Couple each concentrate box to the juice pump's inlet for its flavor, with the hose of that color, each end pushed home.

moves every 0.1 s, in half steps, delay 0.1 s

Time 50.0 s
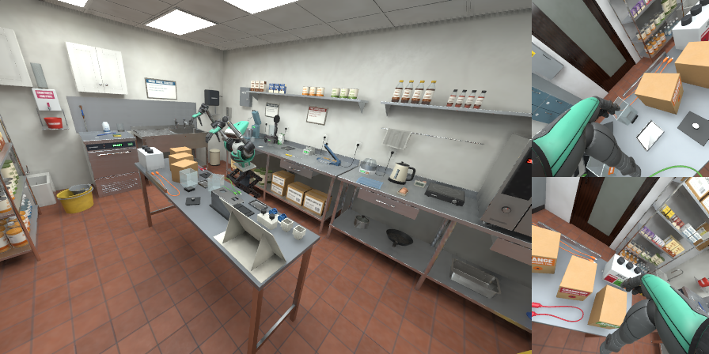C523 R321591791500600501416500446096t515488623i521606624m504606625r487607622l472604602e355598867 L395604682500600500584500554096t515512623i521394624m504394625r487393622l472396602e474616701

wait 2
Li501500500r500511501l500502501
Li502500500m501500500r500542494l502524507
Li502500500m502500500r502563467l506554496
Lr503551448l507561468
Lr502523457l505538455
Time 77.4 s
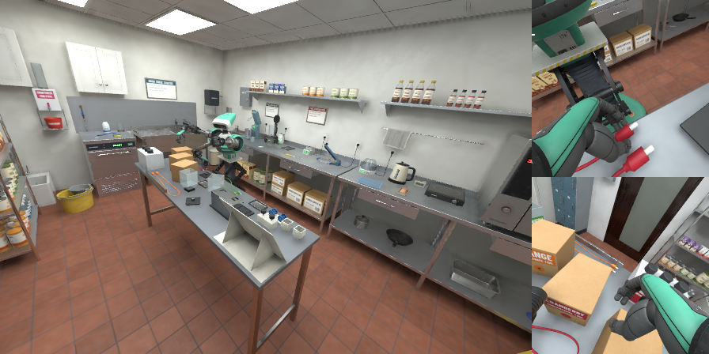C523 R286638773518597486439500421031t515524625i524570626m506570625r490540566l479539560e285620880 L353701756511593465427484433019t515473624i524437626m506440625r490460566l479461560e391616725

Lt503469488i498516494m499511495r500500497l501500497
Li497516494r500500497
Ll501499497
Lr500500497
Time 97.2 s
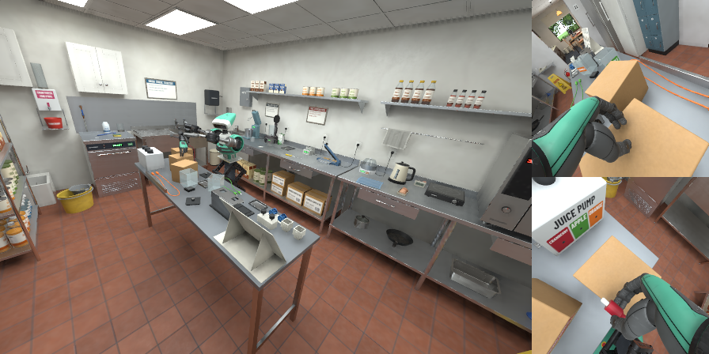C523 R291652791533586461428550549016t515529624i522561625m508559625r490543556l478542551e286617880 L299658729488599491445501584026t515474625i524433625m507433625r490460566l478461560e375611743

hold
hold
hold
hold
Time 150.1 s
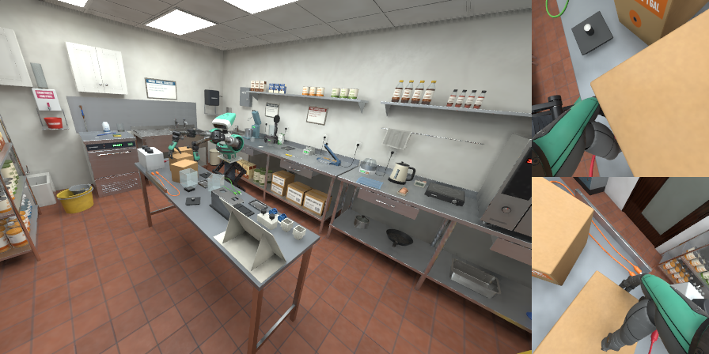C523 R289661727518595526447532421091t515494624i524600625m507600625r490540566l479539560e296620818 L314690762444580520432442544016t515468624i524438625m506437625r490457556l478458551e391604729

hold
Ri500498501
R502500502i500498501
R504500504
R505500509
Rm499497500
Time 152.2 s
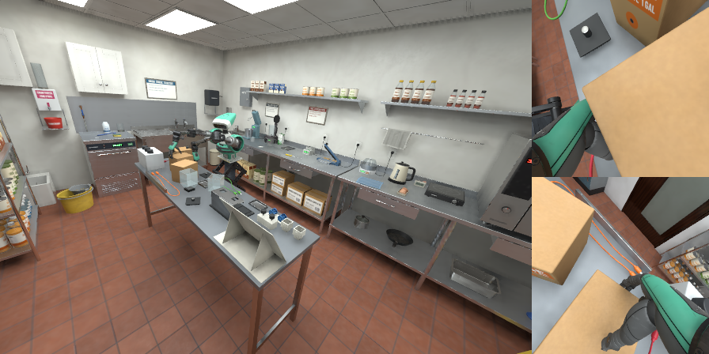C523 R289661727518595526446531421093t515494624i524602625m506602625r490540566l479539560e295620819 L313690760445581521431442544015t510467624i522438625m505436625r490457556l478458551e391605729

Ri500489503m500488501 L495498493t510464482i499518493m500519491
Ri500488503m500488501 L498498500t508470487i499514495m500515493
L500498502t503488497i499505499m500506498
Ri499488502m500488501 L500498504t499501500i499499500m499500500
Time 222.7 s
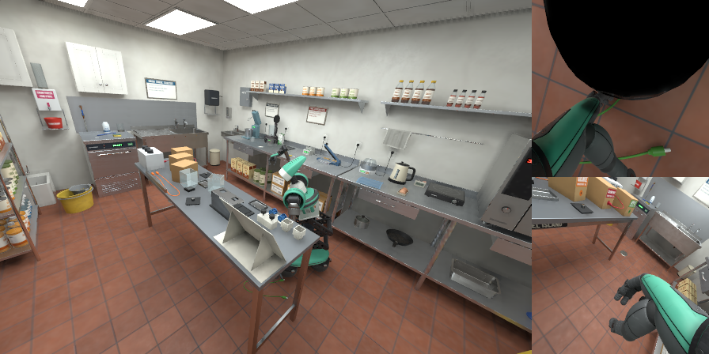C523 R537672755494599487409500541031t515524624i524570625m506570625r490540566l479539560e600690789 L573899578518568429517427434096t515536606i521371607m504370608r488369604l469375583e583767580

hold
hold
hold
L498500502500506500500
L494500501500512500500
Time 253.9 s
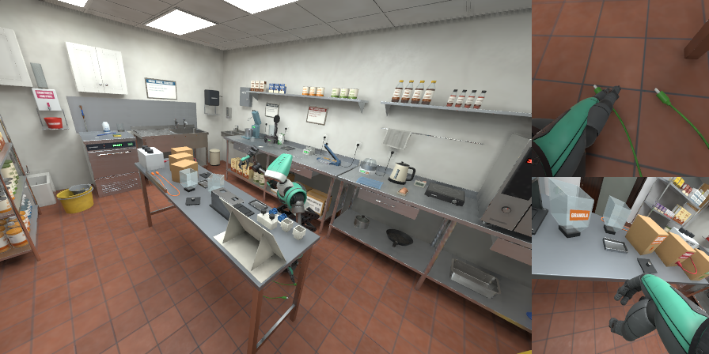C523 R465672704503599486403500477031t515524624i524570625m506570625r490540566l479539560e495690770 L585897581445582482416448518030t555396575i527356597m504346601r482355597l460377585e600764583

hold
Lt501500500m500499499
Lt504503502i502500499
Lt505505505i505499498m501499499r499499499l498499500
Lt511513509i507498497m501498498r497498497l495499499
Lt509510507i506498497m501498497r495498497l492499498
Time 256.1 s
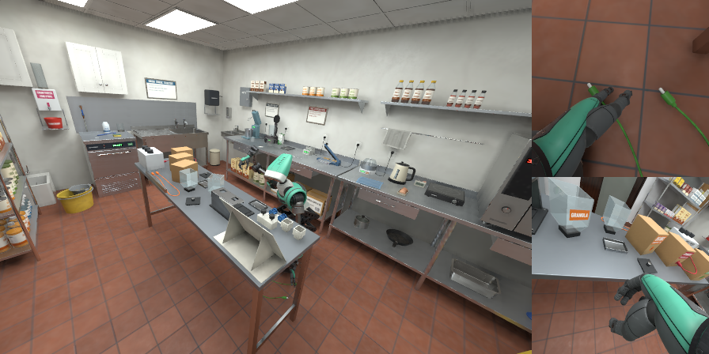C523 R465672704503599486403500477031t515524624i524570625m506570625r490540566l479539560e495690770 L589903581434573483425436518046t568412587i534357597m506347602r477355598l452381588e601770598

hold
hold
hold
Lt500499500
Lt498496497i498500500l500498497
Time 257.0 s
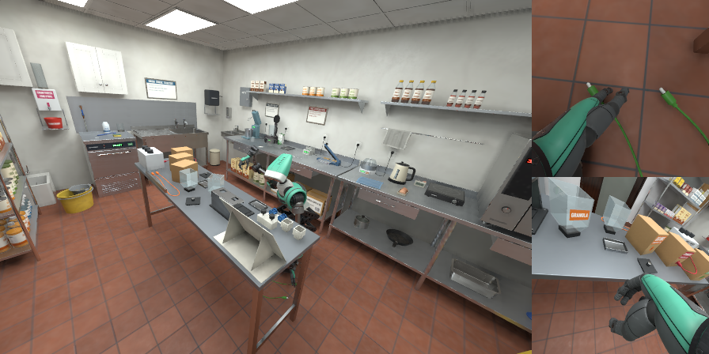C523 R465672704503599486403500477031t515524624i524570625m506570625r490540566l479539560e495690770 L589904581434573483425436518038t566405580i530357597m506347602r479356598l453379586e600770600

Lt493495498r503499499
Lm498499498r503499499
Lr503499499
Lt501500500r503500499
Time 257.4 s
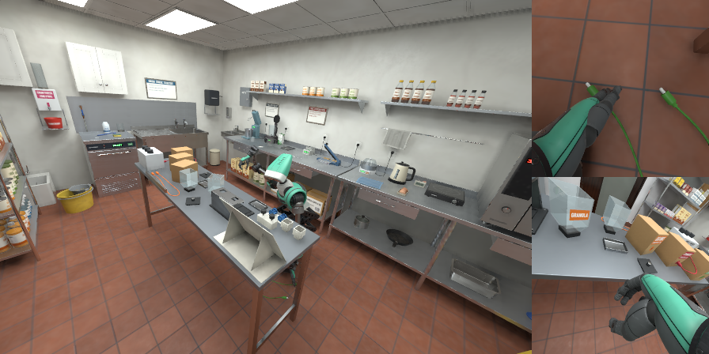C523 R465672704503599486403500477031t515524624i524570625m506570625r490540566l479539560e495690770 L589904581434573483425436518030t556397575i527357597m506346601r481355598l460377585e600770600

Lt501500499m497501501r503500499
Lr503500500
Lt501500500r503501501
Lt499500500m498501501
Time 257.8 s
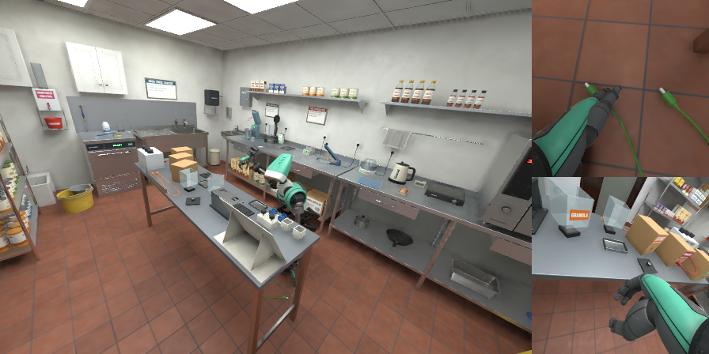C523 R465672704503599486403500477031t515524624i524570625m506570625r490540566l479539560e495690770 L589904581434573483425436518030t556396574i527357597m505346601r482355597l460377585e600770600

Lr502500500
Lt501500500m497501501r502499499
Lt499499500m497501501
Lt499499500
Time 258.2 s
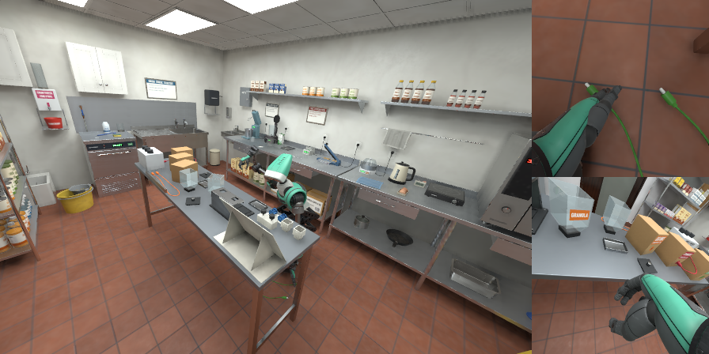C523 R465672704503599486403500477031t515524624i524570625m506570625r490540566l479539560e495690770 L589904581434573483425436518030t557397574i527357597m505347602r483356598l460377585e600770600

L500500502500504500500r502499500
L497500510500516500500m497501501
L496500516502526500500t501500500
L498500518502532500500t499500500m497501502r502499499
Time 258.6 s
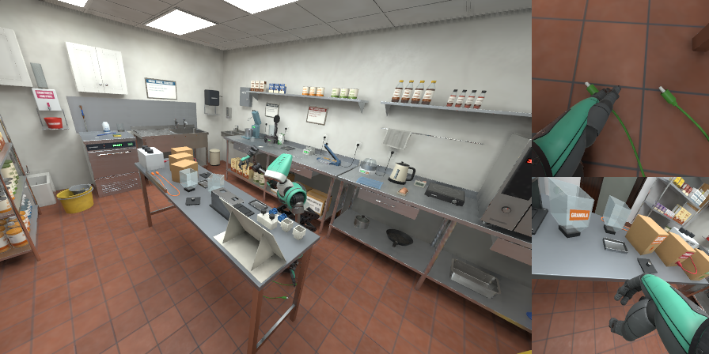C523 R465672704503599486403500477031t515524624i524570625m506570625r490540566l479539560e495690770 L589904582433573486426436521029t556396574i527357597m505347602r482355598l460377585e600770600

L500498516500532500500t501500500
L502498518500532500500t497499500m497501501
L502500516500532498500t495498500m497500500
L504500517502532498500t497499500
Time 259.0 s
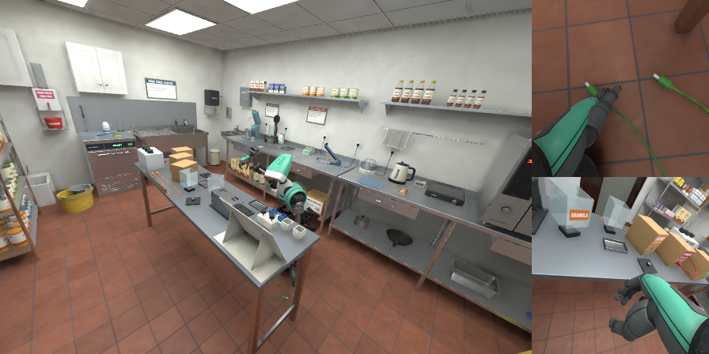C523 R465672704503599486403500477031t515524624i524570625m506570625r490540566l479539560e495690770 L589904586432573502432436537029t556396574i527357597m504347603r482355598l460377585e601770600

L504500517502532498500t501500500m497501501
L507500515500530500500
L505500515500526500500
L503500508500516500500m497501501
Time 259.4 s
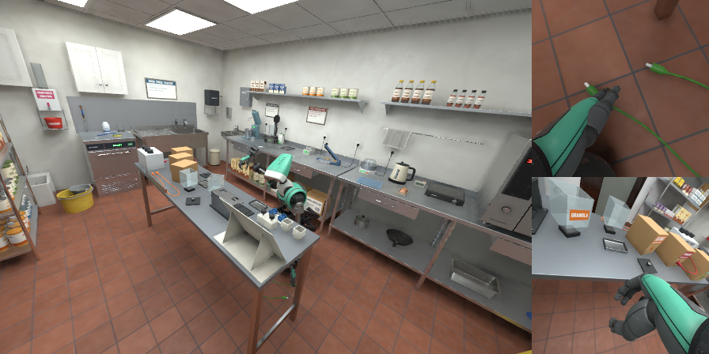C523 R465672704503599486403500477031t515524624i524570625m506570625r490540566l479539560e495690770 L589904590435574517441437551029t555396574i527357597m504346602r482355598l460377585e601771601

Lr502500499
hold
L500498502r502499498
Lr502499499
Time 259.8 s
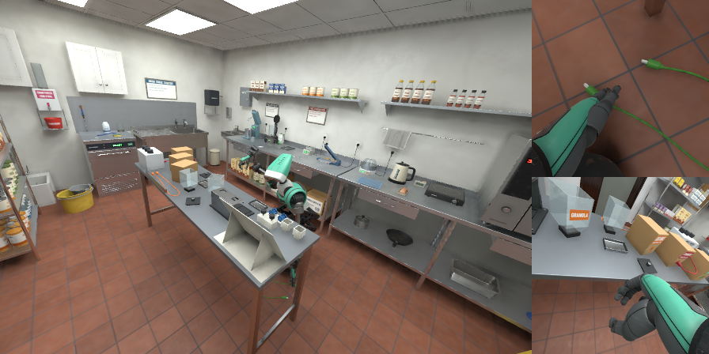C523 R465672704503599486403500477031t515524624i524570625m506570625r490540566l479539560e495690770 L590904591437574522445437555029t556396574i527357597m504346602r482356598l460377585e601771602

Lr502500500
hold
Lr502500499
hold
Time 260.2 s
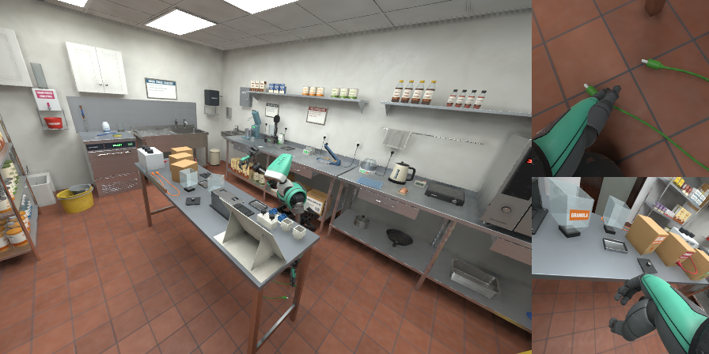C523 R465672704503599486403500477031t515524624i524570625m506570625r490540566l479539560e495690770 L590904591437574522445437555029t556396574i527357597m504346602r482356598l460377585e601770601

Lr502500500 B501502500
Lm498501501 B502503500
B504504500
B504505500
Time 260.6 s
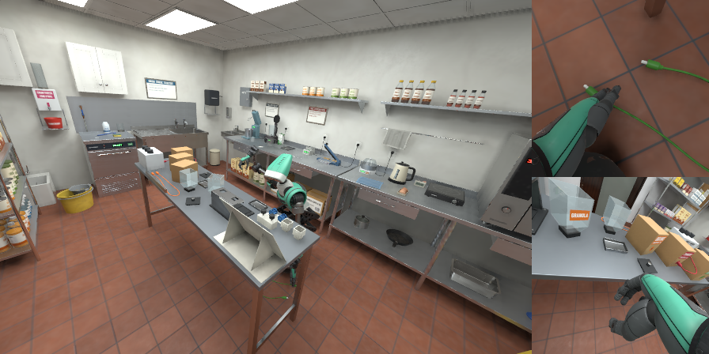C523 R465672703503599486403500477031t515524624i524570625m506570625r490540566l479539560e495690769 L590904590436574522445437555029t556396574i527357597m504347602r482357599l460377585e601770601

Lm498501501 B505507500
Lr503499499 B505508500
L500500500 B506508500
B506508500
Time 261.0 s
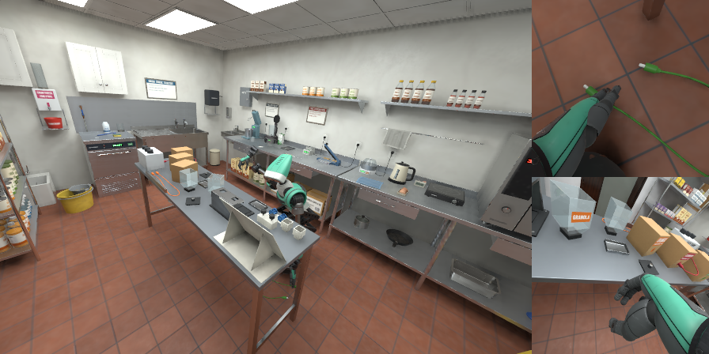C523 R464672700503599486403500477031t515524624i524570625m506570625r490540566l479539560e494690766 L589904587436574522445437555029t556396574i527357597m504347602r482357599l460377585e600770597

Lr502498499 B507509500
B507509500
Lr502497497 B506508500
B505508500
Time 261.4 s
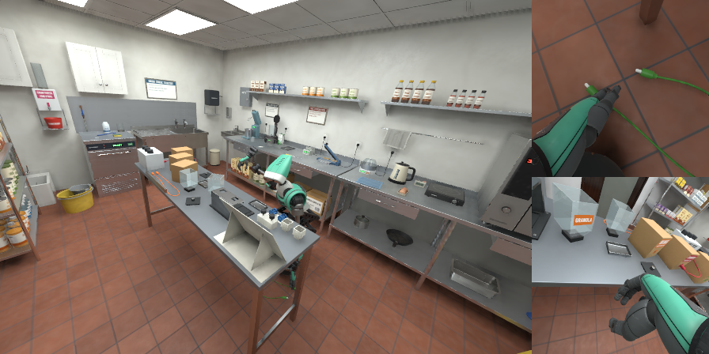C523 R463672696503599486403500477031t515524624i524570625m506570625r490540566l479539560e493690762 L588904583437574522445437555029t556396574i527357597m504347602r483356599l460377585e599771593

B505507500
Lr502498497 B505507500
B504505500
B503504500
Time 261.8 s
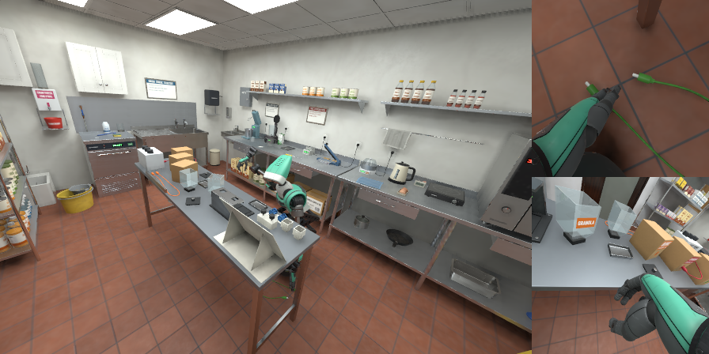C523 R462672692503599486403500477031t515524624i524570625m506570625r490540566l479539560e492690758 L587904580437574522445437554029t556396574i527357597m504347602r482355597l460377585e598771590

Lm498500500 B502503500
Lr502499499
B504505500
Lr502500500 B511514500
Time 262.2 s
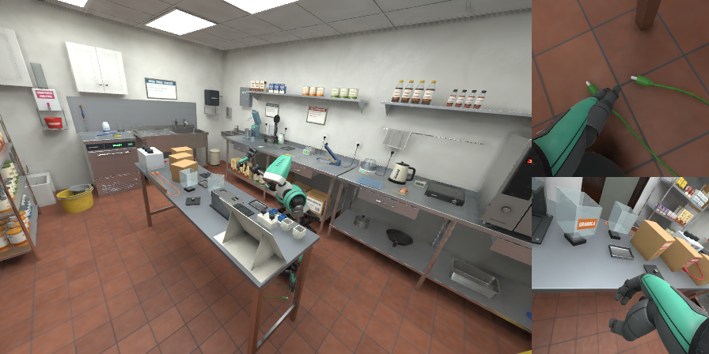C523 R462672691503599486403500477031t515524624i524570625m506570625r490540566l479539560e492690757 L587904578437574522445437554029t556396574i527357597m504346602r482354596l460377585e598771588

B518524500
Lm498501501r502500500 B520527500
B514520500
Lr502500500
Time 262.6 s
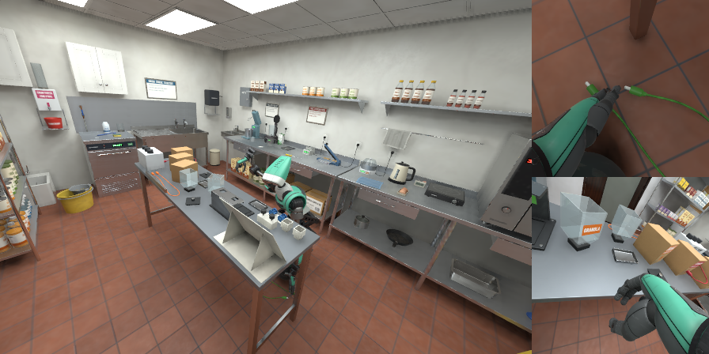C523 R459673681503599486403500477031t515524624i524570625m506570625r490540566l479539560e490690747 L585904568437574522445437554029t555396574i527357597m504347602r482355597l460377585e596771579

hold
Lr502500500
Lm498500499r502500501
Lm498500499
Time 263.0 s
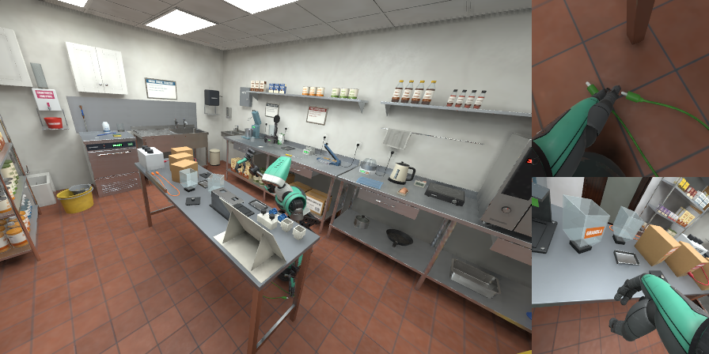C523 R459672680503599486403500477031t515524624i524570625m506570625r490540566l479539560e489690745 L584904566437574522445437555029t555396574i527357597m504347603r482355597l460377585e595771577

hold
Lm498501501r502501501
Lr502502502
Lr502501501
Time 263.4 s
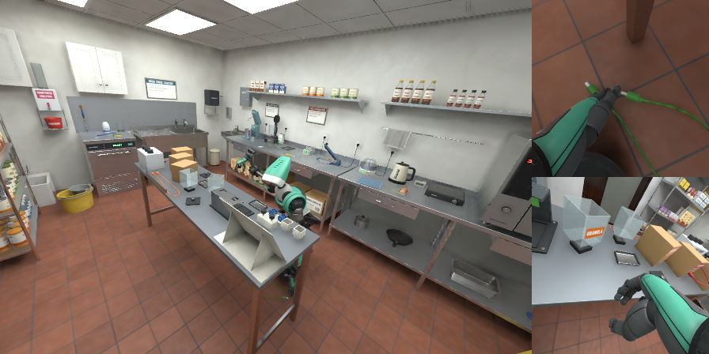C523 R459672679503599486403500477031t515524624i524570625m506570625r490540566l479539560e489690745 L584904566437574522445437555029t555396574i527357597m504347602r482355598l460377585e595771576

Lm499501501r502499498
Lr502498498
L496500502m498500501r502498498
L489500505m498500501
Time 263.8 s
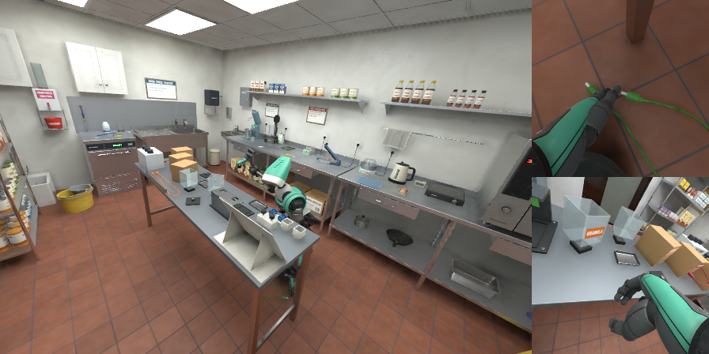C523 R459672679503599486403500477031t515524624i524570625m506570625r490540566l479539560e489690745 L584904566437574522445437555028t555396574i527357597m505348603r482355598l460377585e595771576

L491490509m498500501r502500500
L491470505m498499499
L492462499
L492472497
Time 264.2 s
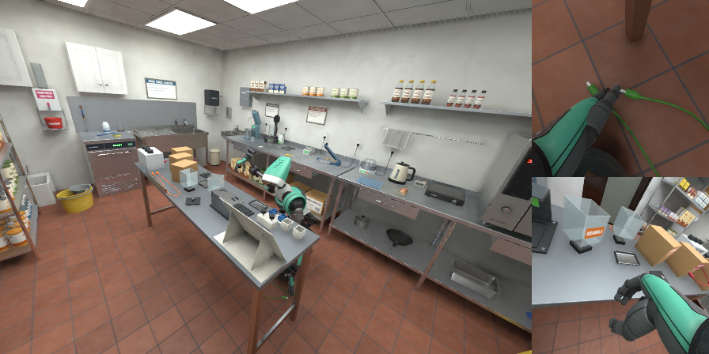C523 R459673679503599486403500477031t515524624i524570625m506570625r490540566l479539560e489690745 L583902567437574522445437554029t555396574i527357597m505347603r483355598l460377585e598768569

Lr502500499
hold
Lr501499498
hold
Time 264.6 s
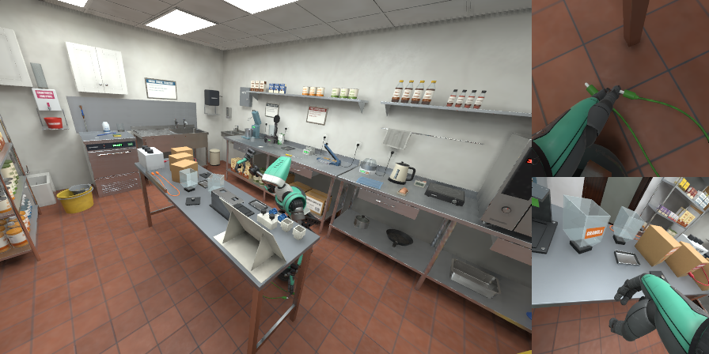C523 R459673679503599486403500477031t515524624i524570625m506570625r490540566l479539560e489690745 L582899567437574522445437555029t555396574i527357597m505346602r483355597l460377585e600765563

Lr502500500
hold
hold
Lr501500501
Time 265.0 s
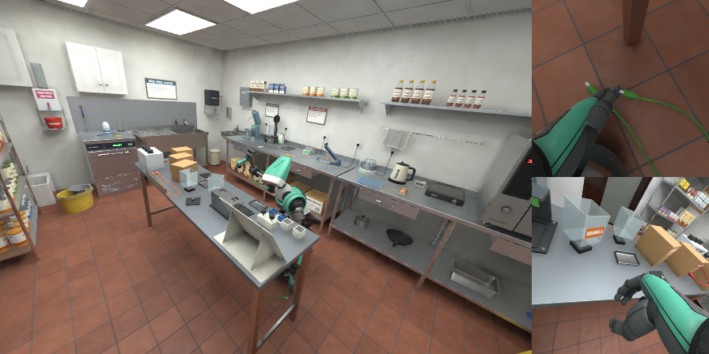C523 R459672679503599486403500477031t515524624i524570625m506570625r490540566l479539560e489690745 L582899567437574522445437555029t555396574i527357597m504346601r483355597l460377585e600765563

R500504502t500496500i500504500m500504500 L500502500r501501501
R499518510502502500500t500491500i500509500m500509500e522504520 L500508498m498501501r501500501
R496540520502506500500t500488500i500512500m500512500e542506541 L500512496
R495564532504508500500 L501516494
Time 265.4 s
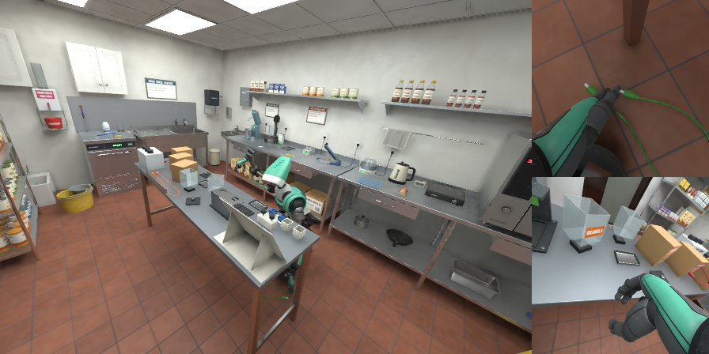C523 R459674679503599487403500477039t515520624i524574625m506574625r490540566l479539560e491691746 L582899567437574522445437555029t555396574i527357597m504346602r482355598l460377585e600766564

R492584539504510500500i500504500m500504500 L501516494
R491596545506512501500 L501516494r502500499
R491600547506512501500 L501512494
R491602547506512501500 L500508496r502500499
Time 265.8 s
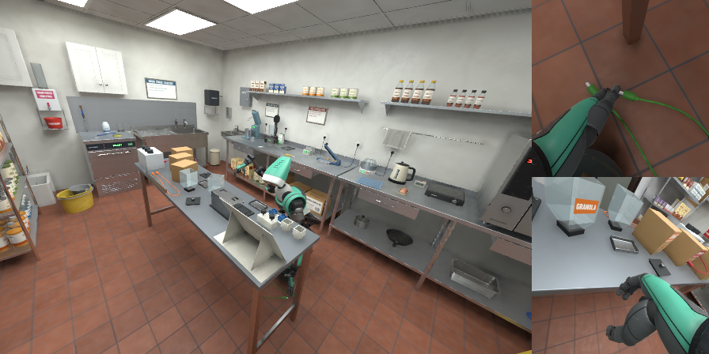C523 R457690687502599490401501484056t514511624i524582625m506582625r490540566l479539560e507694758 L582902566436574522445437555029t555396574i527357597m504347602r482355598l460377585e598769570

R489602549506512501500 L500506496r502498497
R489602549508514501500
R491602547506514501500 Lm498499499
R491602547506512503500 Lr501497495
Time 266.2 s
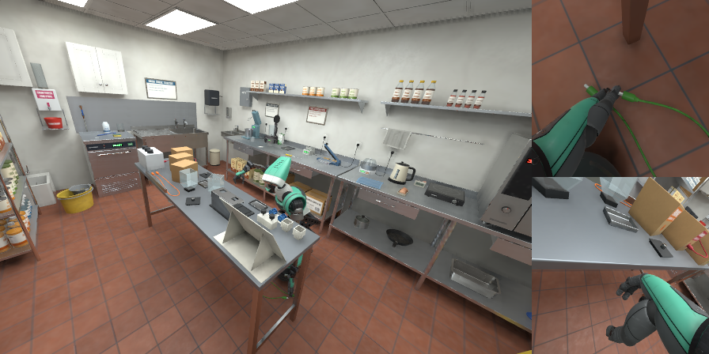C523 R455712697501600494400501493056t514511624i524582625m506582625r490540566l479539560e528693765 L582904565436574522445437554029t555396574i527357597m504347603r483358601l460377585e596770574

R491602545506512503500e552492501 Lr501497494
R492604539506514499500
R495606532504516496500 Lm499500499r501497494
R502610522502518496500 Lr502499496
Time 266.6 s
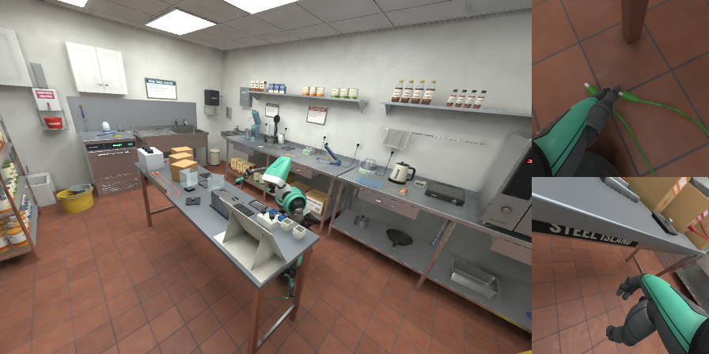C523 R453733706501600498400501502056t514511624i524582625m506582625r490540566l479539560e539691766 L582904565437574522445437555029t555396574i527357597m504346602r482356597l460377585e595770574

R505612513500520496500e482498500 Lr501499497
R508612503499522494500e464508500 Lm499501501r501499498e504500500
R510612497497524492500e452512499 Lm499500500
R513614495497524490500e444516496 Lr501499500e505500494
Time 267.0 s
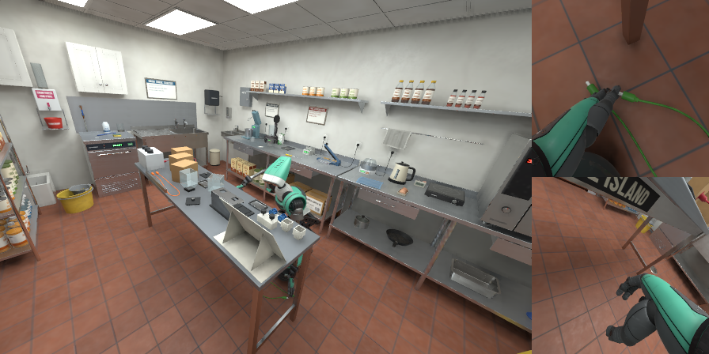C523 R454756709505600498401505516056t514511624i524582625m506582625r490540566l479539560e536690766 L582904565436574522445437555029t555396574i527357597m504346601r482354593l460377585e595770575

R513612493497522492500e440520494 Lm499500500
R513612493497522492500e437526491 Lm499500501r501500501
R513610493497524492500e435532487 Lr501500501e500500500
R511612495497524490500 Lm499501501r501500502
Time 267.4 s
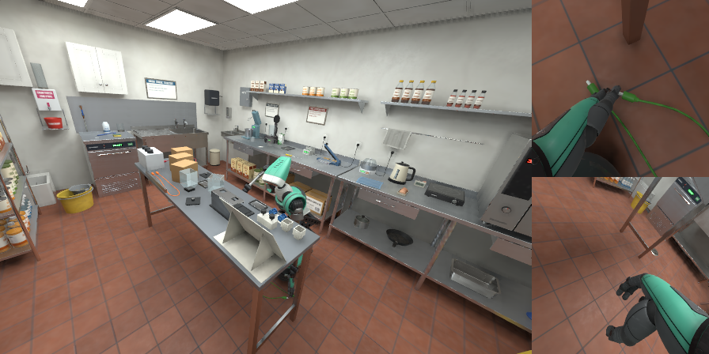C523 R457780708511599494406512531056t514511624i524582625m506582625r490540566l479539560e524694765 L582904565437574522445437555029t555396574i527357597m504346601r483354593l460377585e596770575

R513614495497522490500 Lm499501501r501501502
R513612495497522492500 Lm499501501
R513610495497522492500 Lr501501502
R511604493497522492500 Lr501501502
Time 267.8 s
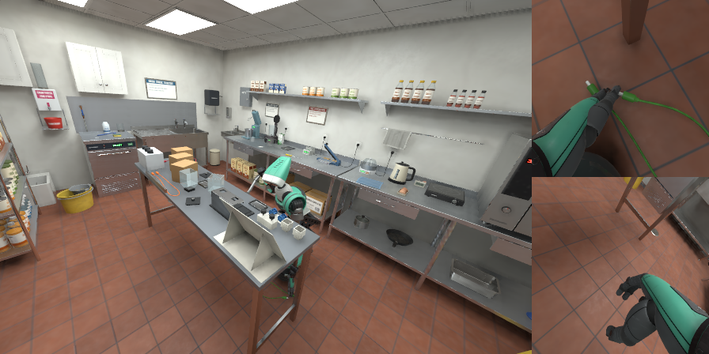C523 R459803707517598489413520546056t514511624i524582625m506582625r490540566l479539560e511702760 L582904565437574522445437555029t555396574i527357597m504347602r483354595l460377585e596770574

R511592495497520492500
R508568497498514496500 Lr501501502
R506542499500508498500 Lm499500500
R502518500500504498500
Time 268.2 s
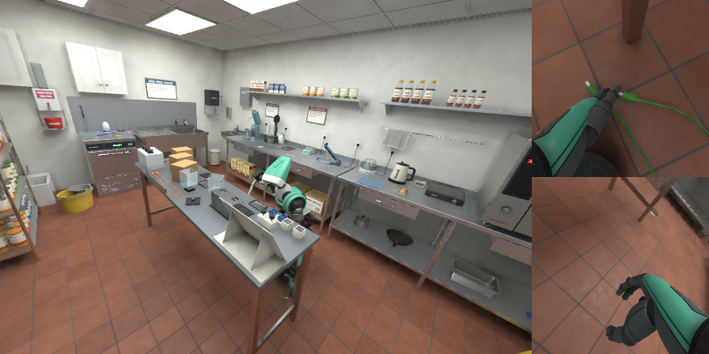C523 R462822705521597485422526556056t514511624i524582625m506582625r490540566l479539560e501711754 L582904565437574522445437555029t555396574i527357597m504347603r483355597l460377585e596770574

Lr501503503
Lr501503504
Lr501502502
Lm499499499r500500499
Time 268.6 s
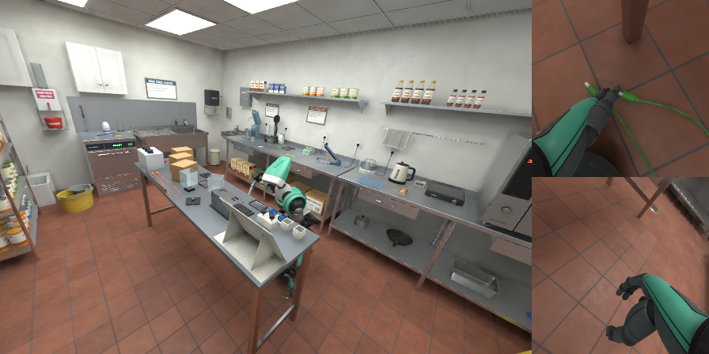C523 R462825705521596484423526558056t514511624i524582625m506582625r490540566l479539560e500712753 L582904565437574522445437555029t555396574i527357597m504347603r483357600l460377585e596770574

R502500498 Lr500500499
R507504493498500498500 Lr500498498
R514510485493500493500 Lr500498497
R521516476489500487500 Lr500497497
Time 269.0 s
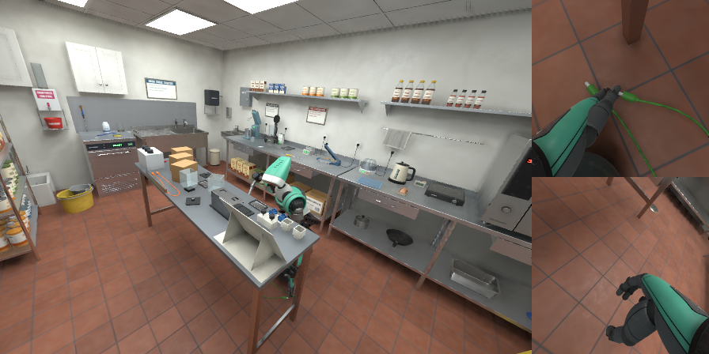C523 R463825705522596484423527558056t514511624i524582625m506582625r490540566l479539560e500713753 L582904565437574522445437555029t555396574i527357597m504346602r482357600l460377585e596770574

R530522467486502482500 Lm499500500r500498497
R539526456480502478500
R546528444475504473500 Lr501499498
R549526433471504471500 Lr501499499
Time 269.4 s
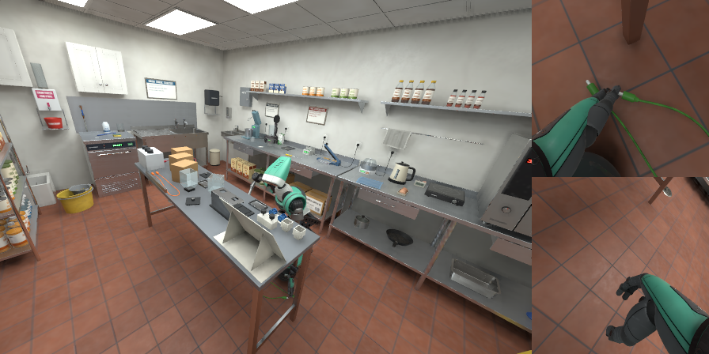C523 R469829698533591474428541555056t514511624i524582625m506582625r490540566l479539560e498715751 L582904565437574522445437555029t555396574i527357597m504346601r482355597l460377585e596770574

R550524423467508470500
R551520413463510470500 Lr501499499
R548514404459514472500 Lr501500500
R541508398457520473500
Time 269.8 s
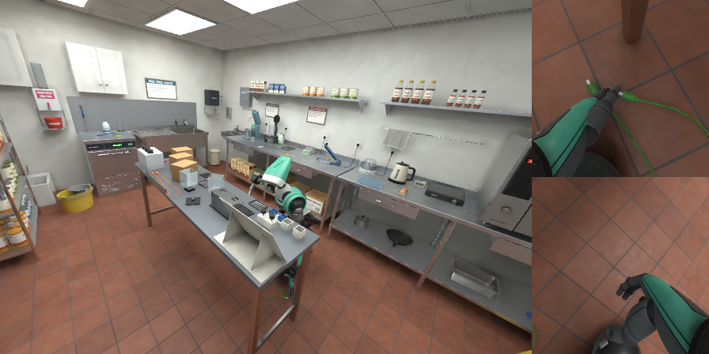C523 R480834682549574453442567546056t514511624i524582625m506582625r490540566l479539560e496720748 L582904565437574522445437555029t555396574i527357597m504346601r482355597l460377585e596770574

R531504395454526475500
R519500393454532479500 Lr501500501
R505498396456538481500 Lm500501500
R492500403459542486500e495544467
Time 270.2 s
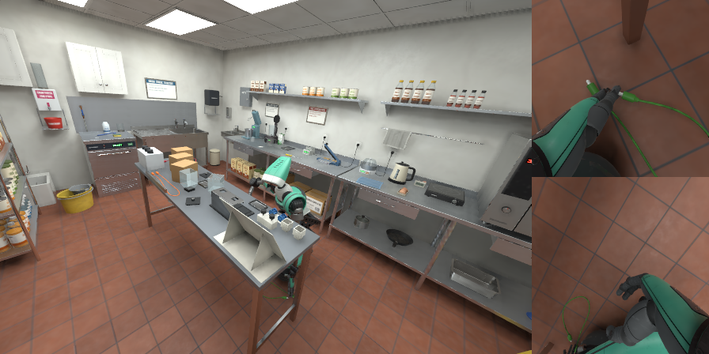C523 R487834659549546426462588529056t515511624i524582625m506582625r490540566l479539560e494728742 L582904565437574522445437555029t555396574i527357597m504346601r482355597l460377585e596770574

R477506413465548488500e498544466 Lm500501501
R466512426473554491500e504546466 Lr500501501
R462524444481558492500e509548469 Lm499501501
R460534462489560493500e511546469 Lr500501501
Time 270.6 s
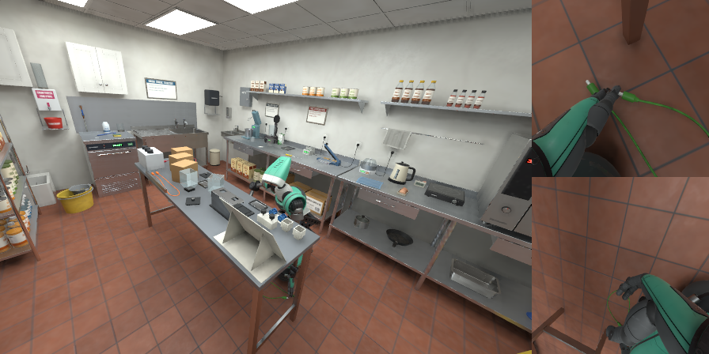C523 R482834640523521405479596516056t515511624i524582625m506582625r490540566l479539560e494737736 L582904565437574522445437555029t555396574i527357597m505347602r483355598l460377585e596770574

R464546480497560492500e515544467 Lr500499499
R468554495505558490500e517542468 Lm500499500
R481564510513556487500e519540470 Lm500501501r500500499
R496570522520552486500e519538472 Lm500499500r500500499
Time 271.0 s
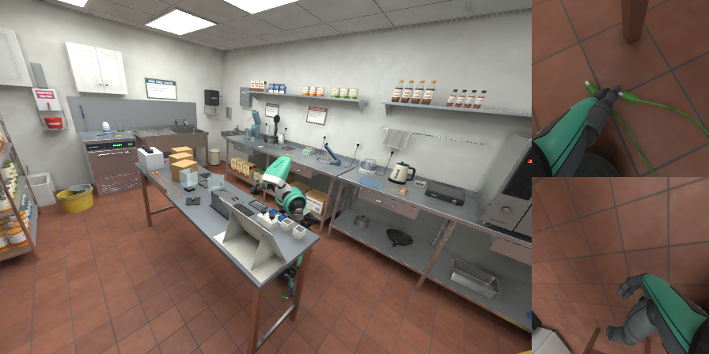C523 R473842634484517403491598518056t515511624i524582625m506582625r490540566l479539560e497746729 L582904565437574522445437555029t555396574i527357597m504347602r482355598l460377585e596770575

R509572529522548482500e521534472
R521570534524544480500e523532474 Lm500499499r500499499
R532566536526538479500e523528476 Lm500499499
R542560537526532479500e520526478
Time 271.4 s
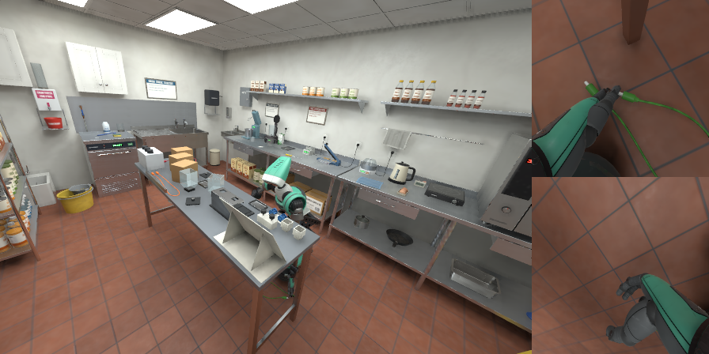C523 R473858640456534417511594532056t515511624i524582625m506582625r490540566l479539560e502754724 L582904565437574522445437555029t555396574i527357597m504346602r482355597l460377585e596770574

R545552533524526478500e518522480 Lm500501500
R547544529520522480500e516518482 Lm500501501
R544536525518516482500e514514485
R538528520514512483500e513512489
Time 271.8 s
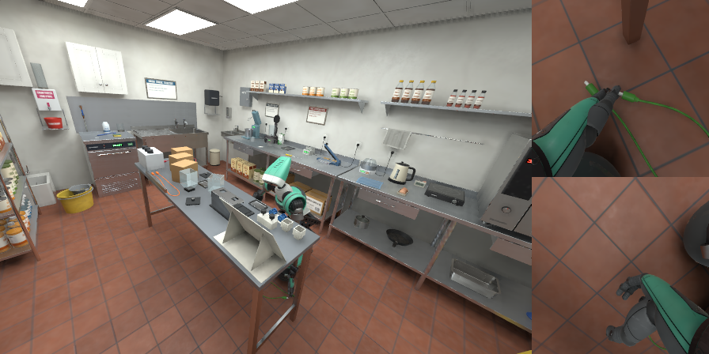C523 R482870648448554434532584544056t515511624i524582625m506582625r490540566l479539560e506759720 L582904565437574522445437555029t555396574i527357597m505347602r482355597l460377585e596770574

R529520513511510487500
R517510508507506493500
hold
R502500502
